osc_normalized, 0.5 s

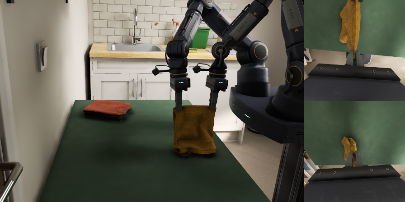R 452 22 172, -7 11 -99, -3 -99 -11, 6. L 314 22 173, 7 11 -99, -4 -99 -11, 7. Base. Camera 726 1060 551, -15 -94 -32, -99 14 4

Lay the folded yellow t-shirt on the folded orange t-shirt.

[0.031, 0.023, 0.286, 0.011, -0.009, -0.055, 0.91, 0.040, 0.077, 0.289, 0.016, 0.002, -0.058, 0.91, 0.000, 0.000, 0.000]
